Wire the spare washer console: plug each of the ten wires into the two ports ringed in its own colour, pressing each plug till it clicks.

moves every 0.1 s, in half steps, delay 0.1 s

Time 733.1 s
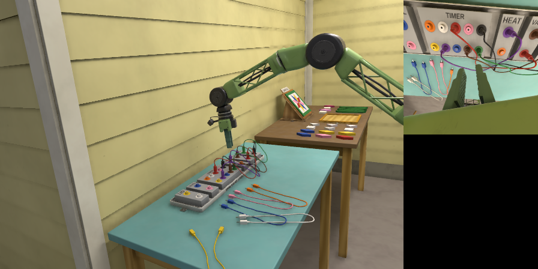C515 R524608575504600491527507596022e616499526

R521500451500516531500
R521506451503518531500
R523504450503520531500
R523502450505522530500
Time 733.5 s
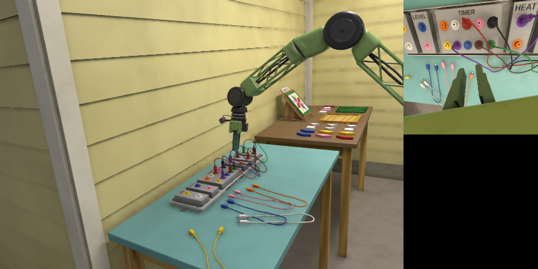C515 R529609564479598494537513592022e629484518

R522504448509524530500
R525502446511524529500
R528502447513524527500
R526506448513524525500
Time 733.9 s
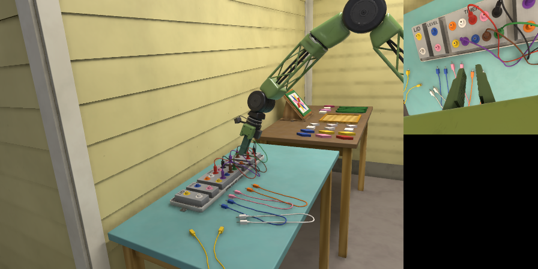C515 R534609553458590507550517585022e638474507

R528510447517524523500
R526516451520524520500
R523528457522524517500
R520542468523524514500
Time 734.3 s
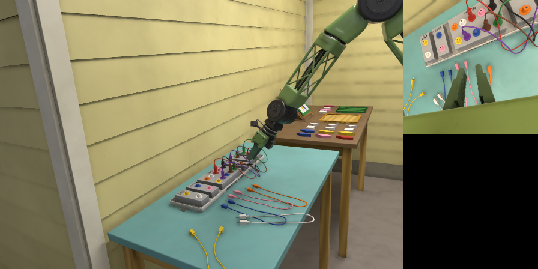C515 R540612541447580527562515577022e638470496

R516552480525524510500
R509558492527522509500
R504558500527520504500
R501554502523516502500
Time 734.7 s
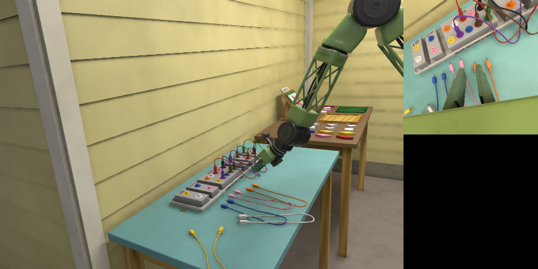C515 R543624538448569551574506567022e624478490

R501552502513510499500
R501544502505506497500
R501522502
hold
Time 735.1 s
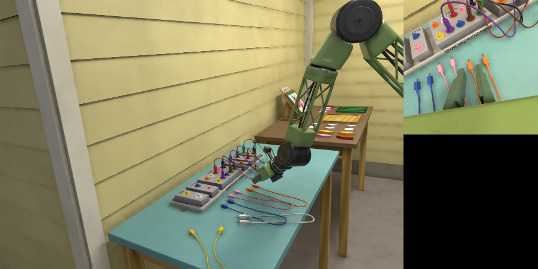C515 R543633538452564560578500562022e615486489

hold
hold
hold
R485512510501492502500
R471524521501486502500
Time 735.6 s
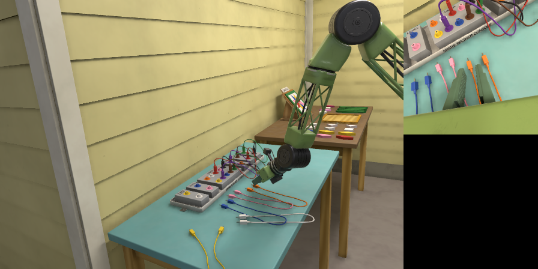C515 R543634538452564560578500563022e614487491

R467536526500486500500
R473534522500486500500
R479534516
R490528511
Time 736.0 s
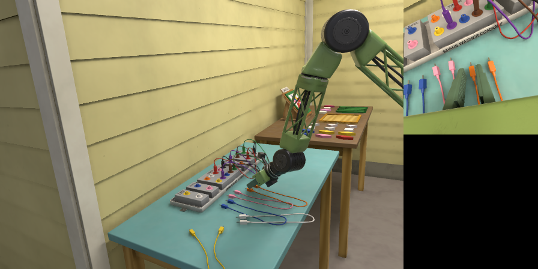C515 R536641543446564555571500570022e609493497

R495516503
hold
hold
R500500500500500500478
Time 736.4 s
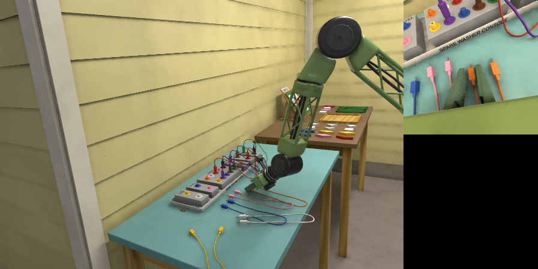C515 R535644544446564555571500571022e608495498

hold
hold
hold
hold
